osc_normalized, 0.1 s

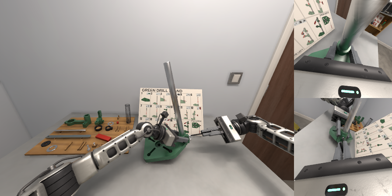R 486 -313 124, 13 95 -28, 82 5 57, 4. L 502 -214 94, 15 -91 -39, -97 -20 9, 38. Base. Head -5 21. Camera 133 -8 448, 93 -8 -36, -8 -100 0

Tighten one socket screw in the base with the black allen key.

[0.002, -0.001, 0.000, 0.024, 0.145, -0.043, 0.99, 0.000, 0.000, 0.000, 0.000, 0.000, 0.000, 0.99, 0.000, 0.000, 0.000, 0.000, 0.000]
